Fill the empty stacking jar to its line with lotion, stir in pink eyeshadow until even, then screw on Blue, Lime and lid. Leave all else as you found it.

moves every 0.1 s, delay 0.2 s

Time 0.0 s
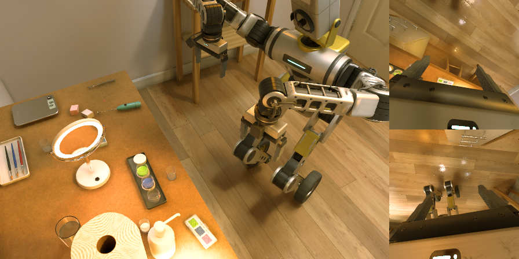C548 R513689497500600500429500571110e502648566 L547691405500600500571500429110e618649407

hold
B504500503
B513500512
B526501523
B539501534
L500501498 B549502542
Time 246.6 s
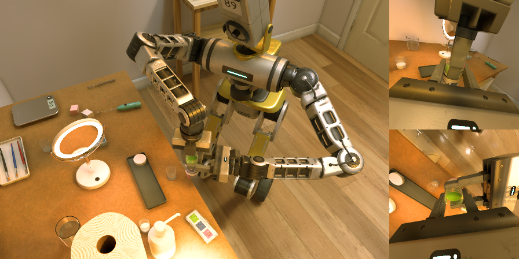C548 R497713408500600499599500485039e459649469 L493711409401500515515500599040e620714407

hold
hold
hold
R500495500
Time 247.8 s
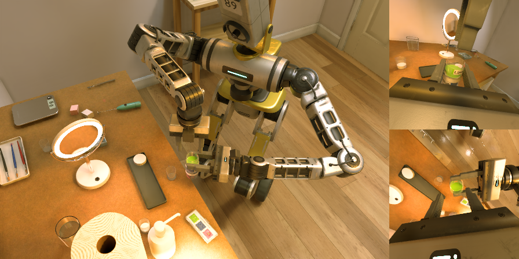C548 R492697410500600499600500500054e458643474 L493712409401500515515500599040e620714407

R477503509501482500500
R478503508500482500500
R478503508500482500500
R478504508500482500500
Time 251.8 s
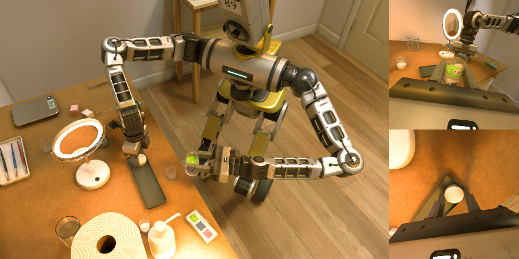C548 R449737429500600500523500597044e428670496 L493712409401500515515500599040e620714407

hold
hold
hold
hold
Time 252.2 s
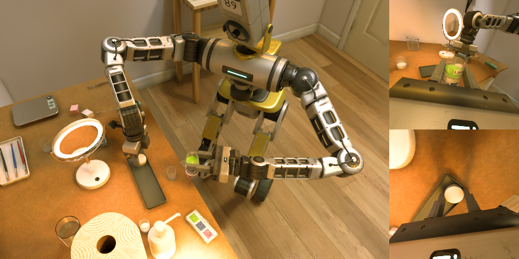C548 R449737429500600500523500597044e428670496 L493712409401500515515500599040e620714407

hold
R500491500
R501482500500499500500
R504472498500496500500e504485500
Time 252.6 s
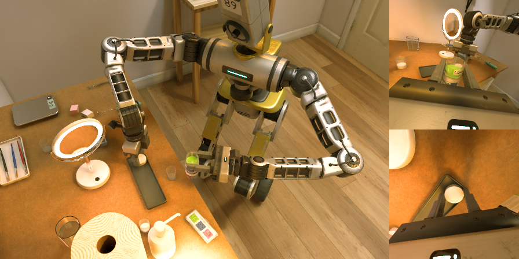C548 R449737429500600500523500597044e428669497 L493712409401500515515500599040e620714407

R507467497500493500500
R512469495500488500500
R515476493501483500500
R517480492501481500500
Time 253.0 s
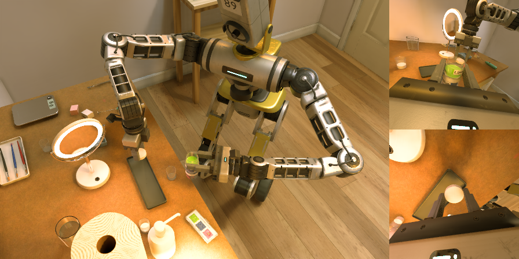C548 R453723428500600500512500599044e430663496 L493712409401500515515500599040e620714407

R518480492500481500500
R518480493500482500500
R518480493500482500500
R518481492500481500500
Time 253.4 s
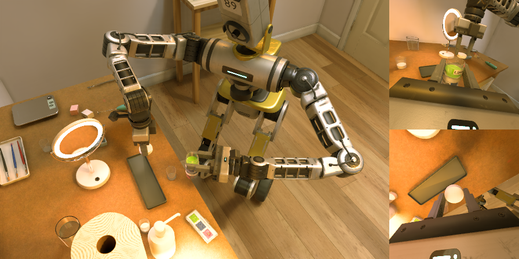C548 R460714424500600500483500599044e433660491 L493712409401500515515500599040e620714407

R518481492500481500500
R518480493500482500500
R518480493499482500500
R518481492500481500500
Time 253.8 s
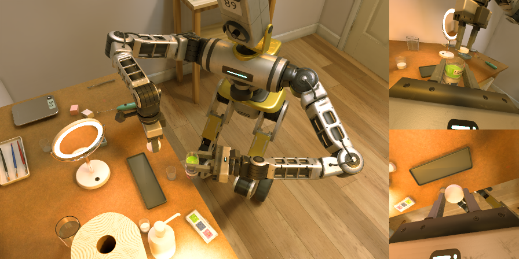C548 R467707421500600501459499591044e438657486 L493712409401500515515500599040e620714407

R517482492500481500500e514490488
R518484492500482500500
R518487493500482500500
R519494492500481500500
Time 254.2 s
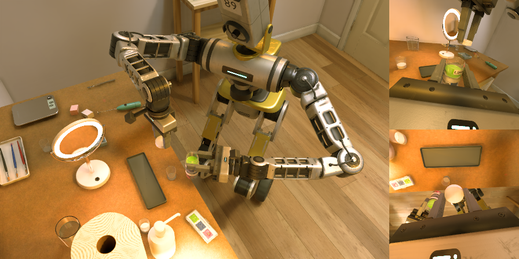C548 R476697417500600500432500574044e443653481 L493711409401500515515500599040e620714407

R520499491500481500500
R520502491500482500500
R520502492500482500500
R520502492500481500500
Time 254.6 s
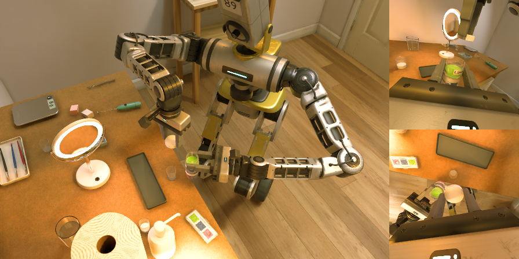C548 R485696414500600500414499551044e449653475 L493712409401500515515500599040e620714407

R520503491499481500500
R520505492499482500500
R518508493500484500500
R512512495500489499500
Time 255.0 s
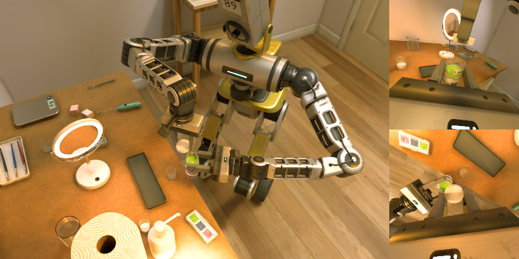C548 R492697410499600500404500528044e454655469 L493712409401500515515500599040e620714407

R506514497500495499500
R501509499
R500503500
hold
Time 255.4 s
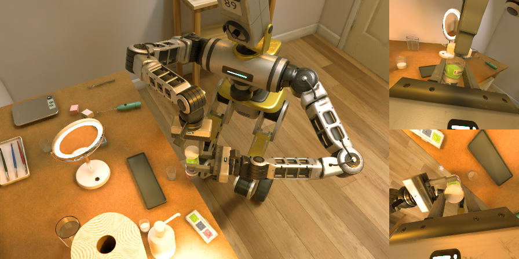C548 R497702408500600500401500515044e456658467 L493712409401500515515500599040e620714407

hold
hold
hold
hold
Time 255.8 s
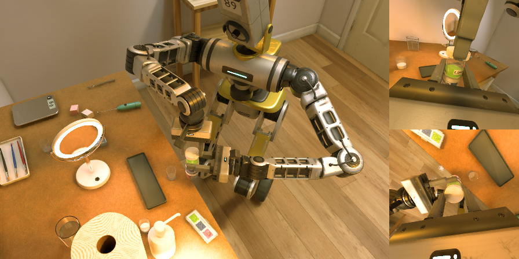C548 R497702408500600500401500515044e456658467 L493712409401500515515500599040e620714407

R500502501
R499505501
R499506501
R500505500
